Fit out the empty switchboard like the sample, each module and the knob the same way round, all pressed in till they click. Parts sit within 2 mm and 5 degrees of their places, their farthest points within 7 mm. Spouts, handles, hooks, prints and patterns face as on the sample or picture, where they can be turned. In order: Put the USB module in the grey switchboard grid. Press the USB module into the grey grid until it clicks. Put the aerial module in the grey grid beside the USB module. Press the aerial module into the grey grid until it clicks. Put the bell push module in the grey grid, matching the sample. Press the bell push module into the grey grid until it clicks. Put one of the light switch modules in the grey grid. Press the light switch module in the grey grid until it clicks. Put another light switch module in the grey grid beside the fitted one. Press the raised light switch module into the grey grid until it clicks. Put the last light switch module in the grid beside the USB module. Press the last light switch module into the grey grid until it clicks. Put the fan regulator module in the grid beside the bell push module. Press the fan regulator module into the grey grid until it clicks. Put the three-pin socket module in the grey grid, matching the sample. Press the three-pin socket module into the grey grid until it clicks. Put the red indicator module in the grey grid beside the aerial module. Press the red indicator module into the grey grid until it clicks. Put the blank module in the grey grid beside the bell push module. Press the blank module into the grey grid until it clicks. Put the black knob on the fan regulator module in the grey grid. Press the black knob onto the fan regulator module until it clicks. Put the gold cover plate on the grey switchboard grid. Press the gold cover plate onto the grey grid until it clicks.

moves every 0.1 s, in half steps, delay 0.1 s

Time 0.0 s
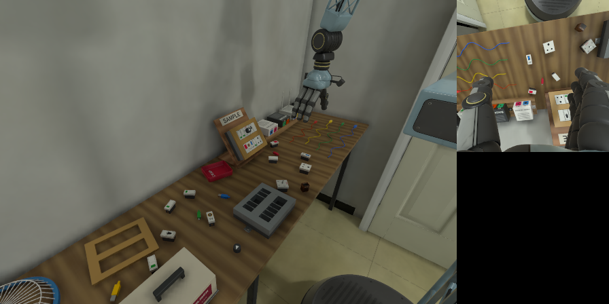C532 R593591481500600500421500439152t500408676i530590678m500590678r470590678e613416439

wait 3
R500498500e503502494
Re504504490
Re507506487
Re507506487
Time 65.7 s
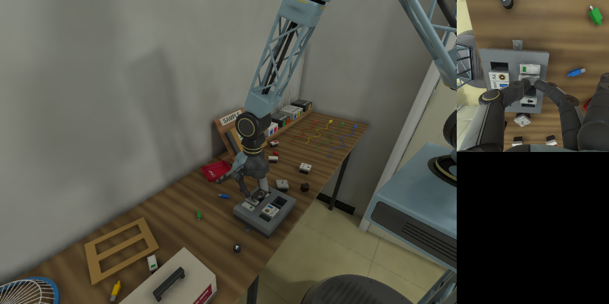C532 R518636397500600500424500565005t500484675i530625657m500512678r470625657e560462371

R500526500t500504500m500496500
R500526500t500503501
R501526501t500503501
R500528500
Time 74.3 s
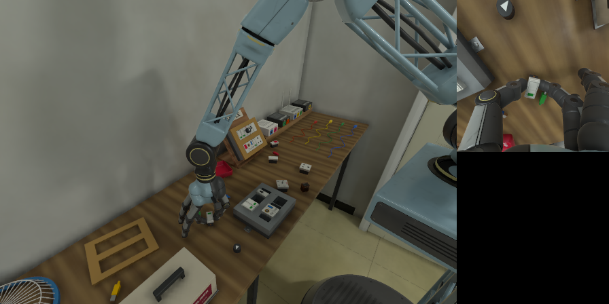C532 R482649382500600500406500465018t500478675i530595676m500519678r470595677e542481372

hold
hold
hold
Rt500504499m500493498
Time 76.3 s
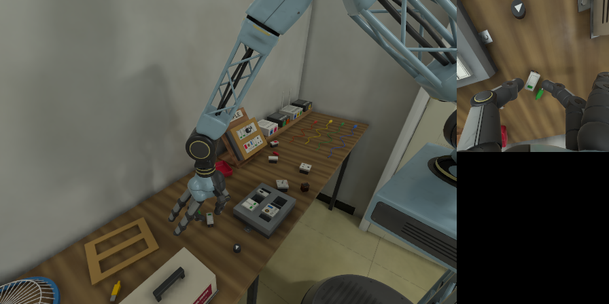C532 R482643382500600500414500448037t500469676i530622660m500529678r470622658e546477373

R500492506499418499500t500491500i500503497m500509500e513500545
R500492506500418500500i500503497
R500492506500418500500i500504496
R500494506500424500500t500498500
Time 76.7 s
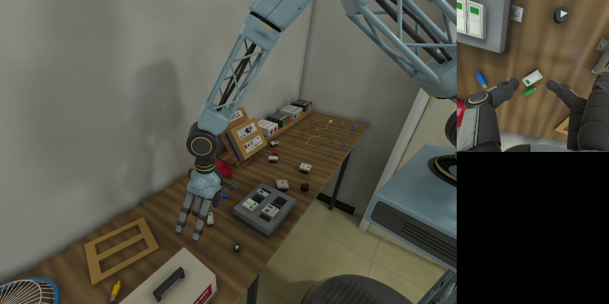C532 R482641383500600500459500409055t500460676i530622659m500539678r470624658e548477382

R500496506500436500500
R500496503499450499500
R499496501499464499500i500503498r500501499
R500498503499478501500
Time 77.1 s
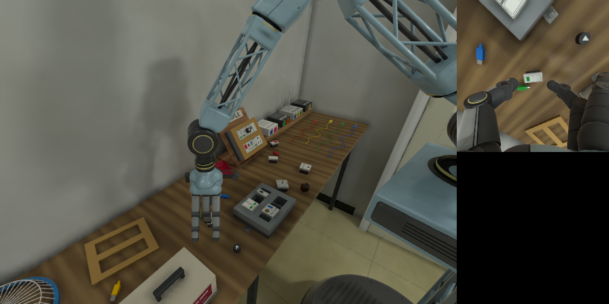C532 R482640384501600500502500400057t500459676i530622659m500539678r470624658e551478390

hold
R501500499500498500500
hold
R500500500
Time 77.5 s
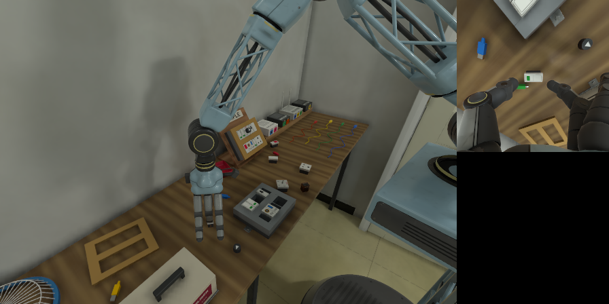C532 R482640384500600500509500400057t500459676i530624657m500539678r470623658e551478392

R500504500500498500500
R500514497500494500500
R498526496500492500500t500501500m500499500
R498536496500494500500t500504499i500498502m500494499r500500499
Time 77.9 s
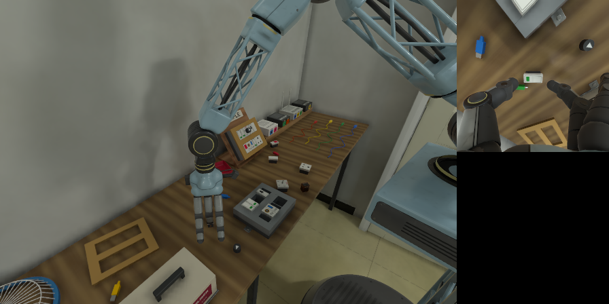C532 R482642384500600500512500401057t500459676i530625657m500539678r470623658e551479392

R499538499500496500500t500501500i500501500m500499500r500501499
R500532500t500504500m500497500r500502498
R501520499t500504500m500496500
R501508499t500504500
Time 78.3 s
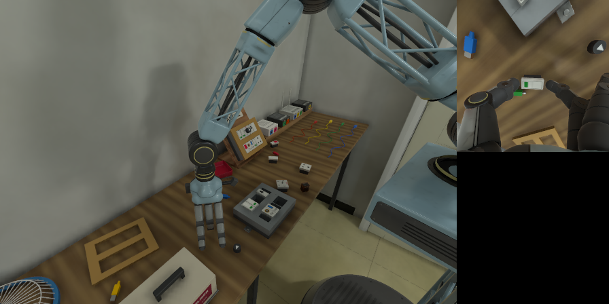C532 R482649383501600500514500401051t500462676i530625657m500536678r470621660e547484392

Rt500504500m500496500
Ri500499500m500496500r500503497
Rt500501500i500501499m500500501
Rt500502500i500501499m500497500
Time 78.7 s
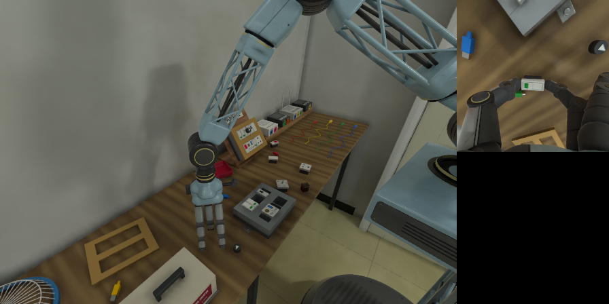C532 R482650383500600500514500401043t500465676i530622660m500532678r470621660e546485392

Rt500505499i500500499m500491498r500501499
R500494500t500509498i500495504m500485496r500497503
R500484500i500493506r500493505
R504466501500502500500t500510498i500494505r500492506
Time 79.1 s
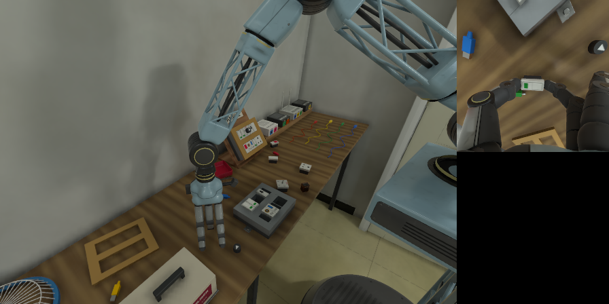C532 R482649383500600500514500401041t500466676i530616665m500530678r470618663e546484392

R511450502500506500500t500509498i500495503m500488497r500492506
R519442504500526500500t500508498i500496503m500490497r500492505
R526444505500554500500t500506499i500498501m500491498r500495503
R537452504500574500500m500492498
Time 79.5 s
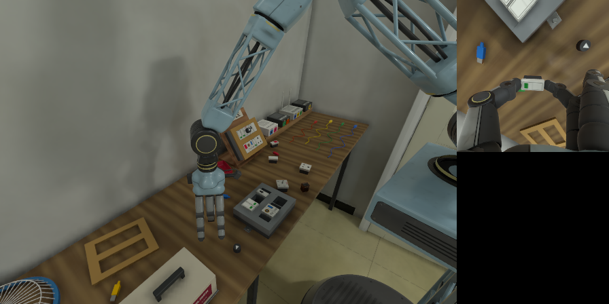C532 R485639384500600500501500400041t500466676i530607671m500530678r470607671e552477391

R548456507500582500500t500505499r500496502
R557462507500584500500i500498501m500493498
R560474509500584500500i500497502e530456457
R565486509500582497500t500505499r500497501e524466457
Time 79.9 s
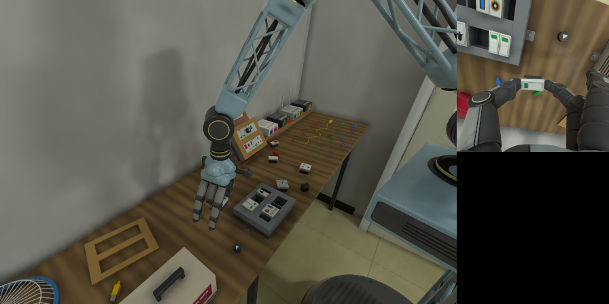C532 R495630385499600500444499417041t500466676i530607671m500531678r470603672e559466383

R570494510500582497500
R575498510500582500500m500492498r500497501
R575498510500582500500t500506499r500498501
R574500512500582497500r500498501
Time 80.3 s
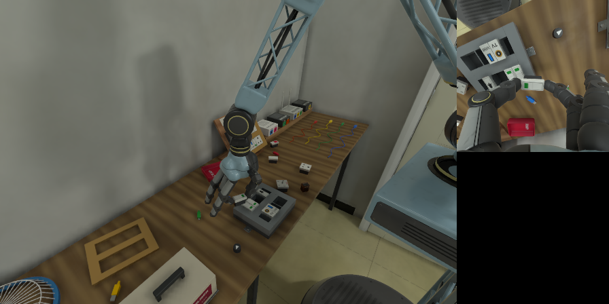C532 R510629387499600500407499464041t500466676i530605672m500531678r470600674e565459375

R571500512500582497500r500498501
R570500510501582499500
R567500508501582499500
R557502507500578500500t500504499i500501499m500493498r500502499
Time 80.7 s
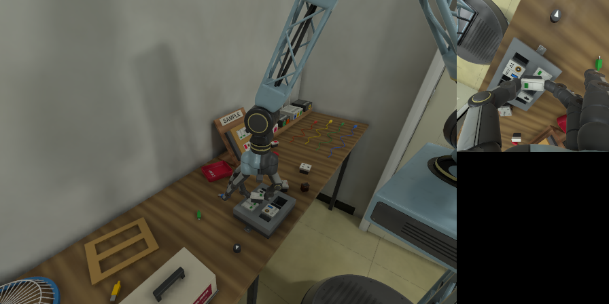C532 R525629390500600500403499525041t500466676i530605672m500531678r470598675e569455371

R546504507500572500500r500503499
R546510507500554497500r500504498
R550522505500526497500t500505499i500499500
R546530507i500498501m500492498r500500499
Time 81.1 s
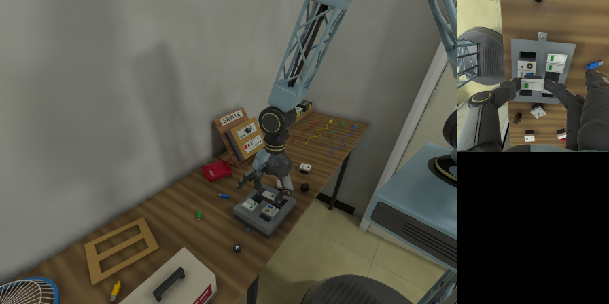C532 R536631391500600500424500565041t500466676i530606671m500531678r470601673e570453368

R530526506t500506499i500496502r500498501
R514518502i500495502r500497502
Ri500495502r500497502
Rt500505499i500496502
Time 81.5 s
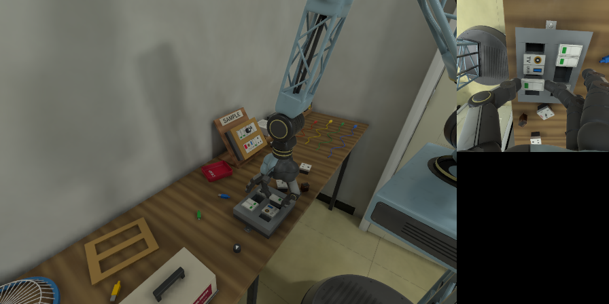C532 R541636392500600500425500566041t500466676i530600674m500531678r470600674e569456373

Ri500499501
Ri500501500m500493499r500501499
R500504500t500504499i500503499r500503498
R501510501i500503498r500504498
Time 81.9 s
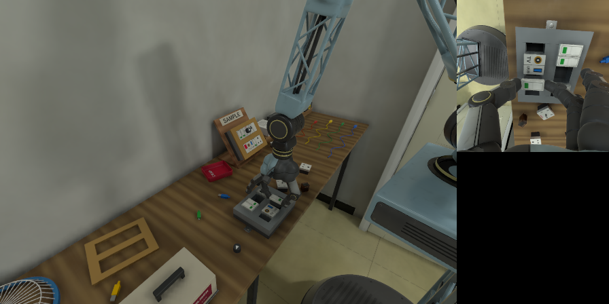C532 R541636392500600500424500566041t500466676i530599674m500531678r470598674e568456373

R500514503i500503498m500494498r500504498
R499516501t500503499i500504497r500505498
R500514500i500506497m500496499r500506497
R501512499500502503500i500506497m500494499r500506497
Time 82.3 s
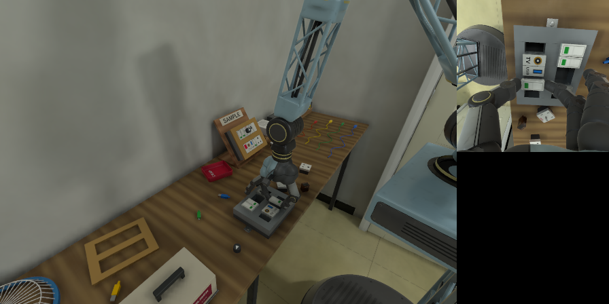C532 R541639392501600500424500565042t500466676i530604672m500531678r470605672e566458375

R500510500t500506499i500502499m500491498r500501499
R501506501500500500500i500495503m500489497r500497502
Ri500494504r500495503
Ri500493504m500491498r500493504
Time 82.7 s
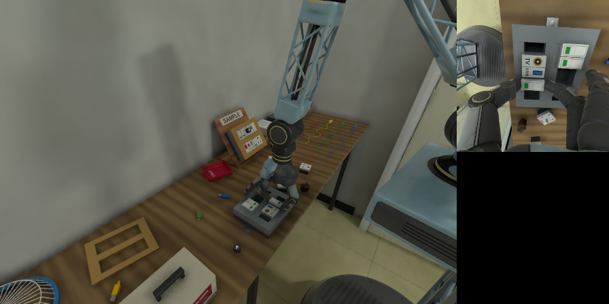C532 R541641393500600500425500566041t500466676i530605671m500531678r470606671e565459377

hold
Rt500503499i500499500m500496499r500499500
Rt500499500i500504498m500499500r500504498
Ri500504498m500501500
Rt500499500
